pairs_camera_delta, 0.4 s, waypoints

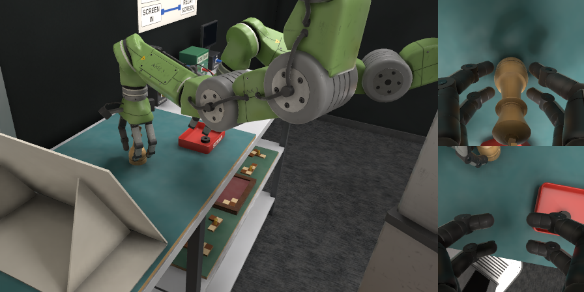R -48 -51 943, -44 74 51, 19 -48 86, 34, tips 18 -25 131, 18 25 131, -18 25 131, -18 -25 130. L -215 9 963, -8 86 50, -58 -45 68, 41, tips 18 29 147, 18 -28 147, -18 -29 147, -18 29 147. Base. Camera 1352, 7 -86 -50

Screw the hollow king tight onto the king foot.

R: position x=+0 y=+0 z=+0 grip=+1 thumb thumb_x=+0 thumb_y=+0 thumb_z=+0 index index_x=+0 index_y=+0 index_z=-1 middle middle_x=+0 middle_y=+1 middle_z=+0 ring ring_x=+0 ring_y=+0 ring_z=+0 | L: position x=+0 y=+0 z=+0 rotation rx=+2.8 ry=-31.0 rz=-17.9 grip=-1 thumb thumb_x=+0 thumb_y=-1 thumb_z=+0 index index_x=+0 index_y=+1 index_z=+0 middle middle_x=+0 middle_y=+0 middle_z=+0 ring ring_x=+0 ring_y=+0 ring_z=+0 | base forward=+0 left=+0 turn_left=+0.0
